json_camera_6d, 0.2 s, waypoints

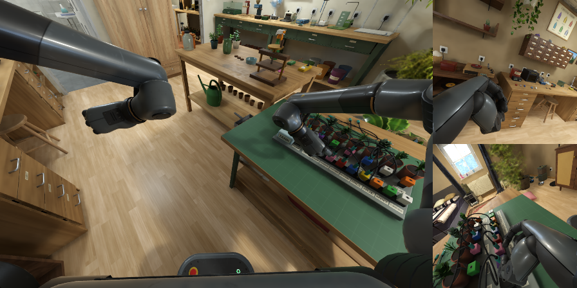R 431 10 584, 78 15 61, 20 86 -46, 6, tips 17 31 108, 25 62 109, 6 44 74, -13 40 67. L -336 -78 428, -62 -3 78, 72 -41 56, 0, tips 13 -52 100, 24 -41 100, 6 -44 68, -13 -42 61. Base. Head -1 47. Camera 527, 0 -68 -74
{"right": {"position": [0.431, 0.010, 0.584], "rotation": [0.593, -0.483, -0.644, 0.200, 0.863, -0.463], "gripper": 0.006, "thumb": [0.017, 0.031, 0.108], "index": [0.025, 0.062, 0.109], "middle": [0.006, 0.044, 0.074], "ring": [-0.013, 0.040, 0.067]}, "left": {"position": [-0.336, -0.078, 0.428], "rotation": [-0.302, -0.911, -0.282, 0.720, -0.412, 0.558], "gripper": 0.000, "thumb": [0.013, -0.052, 0.100], "index": [0.024, -0.041, 0.100], "middle": [0.006, -0.044, 0.068], "ring": [-0.013, -0.042, 0.061]}, "base": [0.000, 0.000, 0.000], "head": [-0.026, 0.828]}

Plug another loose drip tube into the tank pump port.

{"right": {"position": [0.429, 0.008, 0.580], "rotation": [0.594, -0.487, -0.640, 0.208, 0.862, -0.462], "gripper": 0.006, "thumb": [0.017, 0.031, 0.108], "index": [0.025, 0.062, 0.109], "middle": [0.006, 0.044, 0.075], "ring": [-0.013, 0.040, 0.067]}, "left": {"position": [-0.337, -0.078, 0.428], "rotation": [-0.302, -0.911, -0.282, 0.720, -0.412, 0.558], "gripper": 0.000, "thumb": [0.014, -0.040, 0.107], "index": [0.025, -0.053, 0.109], "middle": [0.006, -0.044, 0.065], "ring": [-0.013, -0.043, 0.058]}, "base": [0.000, 0.000, 0.000], "head": [-0.026, 0.828]}
